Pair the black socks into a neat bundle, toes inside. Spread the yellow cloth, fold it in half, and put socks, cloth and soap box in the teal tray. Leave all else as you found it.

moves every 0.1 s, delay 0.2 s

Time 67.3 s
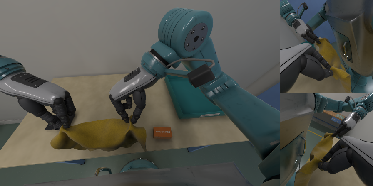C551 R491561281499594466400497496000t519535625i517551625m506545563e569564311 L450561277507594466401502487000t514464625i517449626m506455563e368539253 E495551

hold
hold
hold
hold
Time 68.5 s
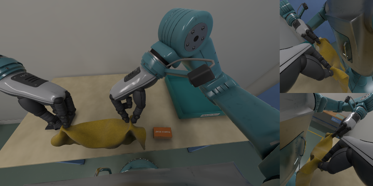C551 R491561281499594466400497496000t519535625i517551625m506545563e569564311 L450561277507594466401503487000t514464625i517449626m506455563e368539253 E495551

hold
hold
hold
hold
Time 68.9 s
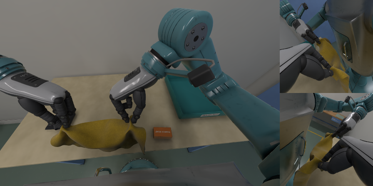C551 R491561281499594466400497496000t519535625i517551625m506545563e569564311 L450561277507594466401503487000t514464625i517449626m506455563e368539253 E495551

hold
hold
hold
hold
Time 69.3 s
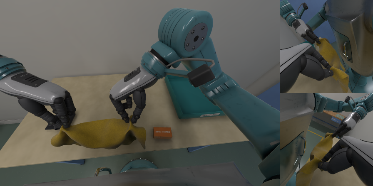C551 R491561281499594466400497496000t519535625i517551625m506545563e569564311 L450561277507594466401503487000t514464625i517449626m506455563e368539253 E495551

hold
hold
hold
hold
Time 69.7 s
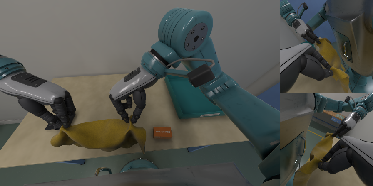C551 R491561281499594466400497496000t519535625i517551625m506545563e569564311 L450561277507594466401503487000t514464625i517449626m506455563e368539253 E495551

hold
hold
hold
hold
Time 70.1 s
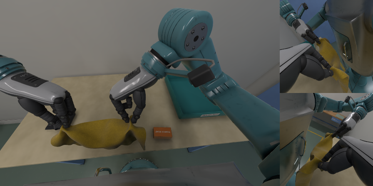C551 R491561281499594466400497496000t519535625i517551625m506545563e569564311 L450561277507594466401503487000t514464625i517449626m506455563e368539253 E495551

R498510511502500500500 L499510511503500500500
R497520523504500500500 L498520523505500501500e502502505
R498528533506500500500 L497528533506500501500e504507510
R498531537507500500500 L497531538507500501500e504510511
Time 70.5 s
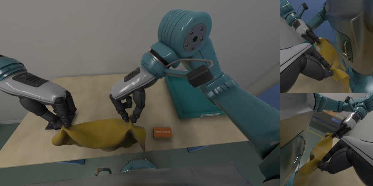C551 R491564284499595468400497495000t519535625i517551625m506545563e570566310 L450564281507595469401503487000t514464625i517449626m506455563e368540255 E495551

R497533539508500500500 L497533540508500501500
R497532540508500500500 L496532540508500501500
R497532540508500501500 L497532540508500501500
R497532540508500501500 L497532540508500501500
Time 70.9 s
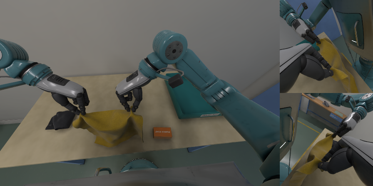C551 R489577301499597478400498495000t519535625i517551625m506545563e573571307 L448577297505597478401503487000t514464625i517449626m506455563e371545261 E495551

R497533540508500500500 L497533540508499501500
R497533539508500500500 L496533539509499501500
R497533539508500501500 L496533539509500501500e510511514
R497534538508500501500 L496534539508500501500e512511515
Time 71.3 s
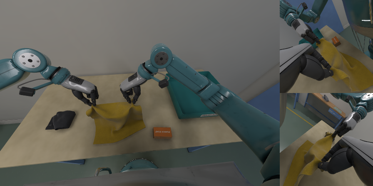C551 R488592318499599488400498495000t519535625i517551625m506545563e573575305 L447592314504599488401503487000t514464625i517449626m506455563e375552267 E495551

R497535538508500501500 L496534539508500501500
R497534538509501501500 L496535538509500501500
R497534538509501500500 L496535538509499501500
R497534538508500500500 L496534539508499501500
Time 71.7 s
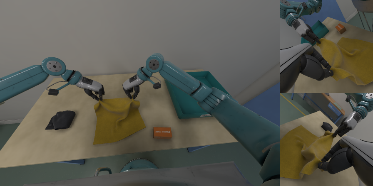C551 R487606335497600499400497494000t519535625i517551625m506545563e570578304 L445606331503600499401503488000t514464625i517449626m506455563e381557274 E495551

R497534539508500501500 L496533539508500501500
R498533539508500501500 L496533539508500501500
R499530536508500501500 L496530536508500501500
R498525533507500501500 L496526533508499501500
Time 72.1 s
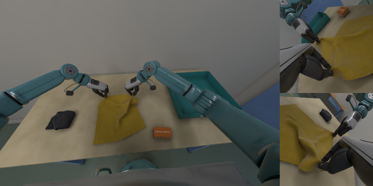C551 R486621352497599510400498494000t518535625i517551625m506545563e562579304 L443621348502599511401503488000t514464625i517449626m506455563e390565281 E495551

R498520527506501500500 L496521527506499501500
R499514520505501500500i505474487 L497515520504500501500t504472488i505527486
R501507511t499518493i503484493m500500503 L498507511t503482493i503517493m500500502
R502502504t497500498i499507500m500499506 L497502504t502501498i500494499m500500506
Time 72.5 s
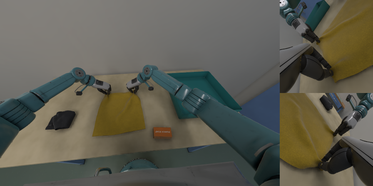C551 R485632365497598519400498494000t518535625i517551625m506545563e553577305 L441632361500598519401503488000t514464625i517449626m506455563e400569286 E495551

R502500501t497487500i499522501m500499510 L496499501t501514500i498480500m500503509
R503500501t497484500i499525500m500499509 L496499500t500516500i497476500m500501508e495496499
R503499500t497484500i499520498m500500505 L497499500t500516500i498480499m500500506e496496499
R503499500t499493500i499506499m500500502 L497499500t500507500i499492500m500500502
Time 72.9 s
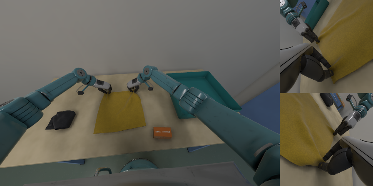C551 R486633368497598521400498494009t516530624i516563626m506544570e553577305 L440633363500598520401503488007t515470624i516438625m506457570e401569287 E495551

R503499500t500499500 L497499499t500502500i500499500m500500502
R503500500 L497500499i500502500m500500501
R503499500i500498500 L497500500t500499500i500502500
R503499500 L497500500
